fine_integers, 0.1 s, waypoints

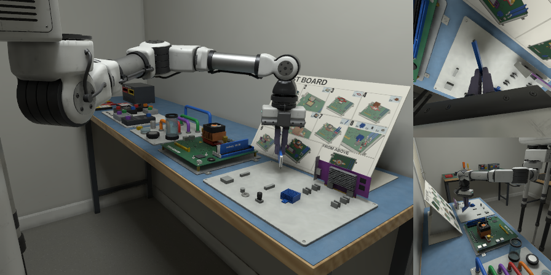R 769 -70 79, 0 0 -100, 72 -70 0, 5. Base. Camera 147 -606 353, 55 79 -29, 82 -57 1
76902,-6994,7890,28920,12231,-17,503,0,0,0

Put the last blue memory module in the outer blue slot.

76302,-985,8211,30443,7874,-54,3,15,46,-5
